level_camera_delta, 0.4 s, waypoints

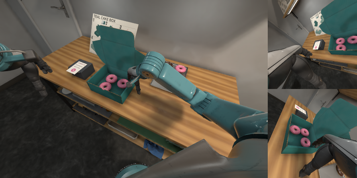R 1 412 367, 1 100 2, -43 -1 90, 94, tips 15 -8 124, 21 101 126, 4 101 125. L -301 263 251, 0 100 0, 37 0 -93, 96, tips 15 12 123, 21 -106 124, 4 -106 125. Base. Camera 536, 0 77 63, 100 0 0

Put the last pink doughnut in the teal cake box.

R596507499499510498499t500500500i500500500m500500500 L500500500500500500500 B500500500
